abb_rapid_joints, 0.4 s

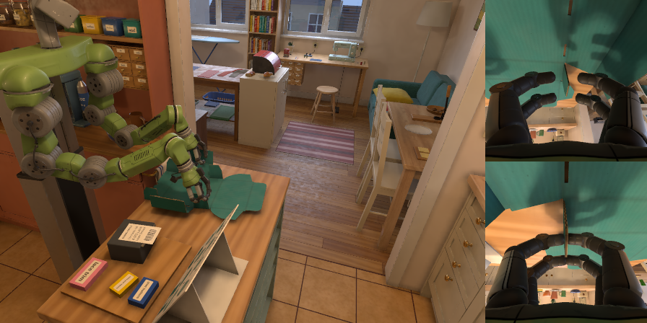R joints -17 -11 68 58 28 -109 -40, 592 -69 55, 44 1 -90, -2 100 0, 0, tips 19 -8 129, 18 6 131, -18 5 130, -18 -6 129. L joints -12 -24 68 83 37 -131 -32, 517 150 90, 42 9 -90, -7 100 7, 29, tips 18 23 131, 18 -22 130, -18 -22 130, -18 23 131. Torso joints 722. Base. Camera 883 -1008 808, -13 85 -51, 98 17 3
T_ROB_R: MoveAbsJ [-17.4,-10.9,68.4,57.7,28.3,-109.5,-39.8], vmax, fine, tool0;
T_ROB_R: g_MoveTo 0.0;
T_ROB_R: Set_thumb [19.0,-7.5,128.7];
T_ROB_R: Set_index [18.4,6.2,131.1];
T_ROB_R: Set_middle [-18.4,4.5,129.7];
T_ROB_R: Set_ring [-18.4,-5.6,129.4];
T_ROB_L: MoveAbsJ [-12.1,-23.8,68.0,83.3,36.9,-130.8,-31.8], vmax, fine, tool0;
T_ROB_L: g_MoveTo 29.3;
T_ROB_L: Set_thumb [18.2,22.8,130.8];
T_ROB_L: Set_index [18.4,-22.5,130.4];
T_ROB_L: Set_middle [-18.4,-22.4,130.5];
T_ROB_L: Set_ring [-18.4,22.8,130.9];
Set_torso [722.4];
Set_base [0.0,0.0,0.0];

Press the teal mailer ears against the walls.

T_ROB_R: MoveAbsJ [-17.6,-12.9,68.7,58.7,28.6,-109.7,-39.5], vmax, fine, tool0;
T_ROB_R: Set_thumb [18.7,6.8,118.9];
T_ROB_R: Set_index [18.4,-18.3,111.4];
T_ROB_R: Set_middle [-18.4,-18.0,112.3];
T_ROB_R: Set_ring [-18.4,16.6,113.0];
T_ROB_L: MoveAbsJ [-12.2,-23.7,67.9,83.3,36.8,-130.7,-31.8], vmax, fine, tool0;
T_ROB_L: g_MoveTo 29.2;
T_ROB_L: Set_thumb [17.9,23.0,131.0];
T_ROB_L: Set_index [18.4,-22.2,130.3];
T_ROB_L: Set_middle [-18.4,-23.0,131.0];
T_ROB_L: Set_ring [-18.4,22.9,131.0];
Set_base [0.0,0.1,0.0];
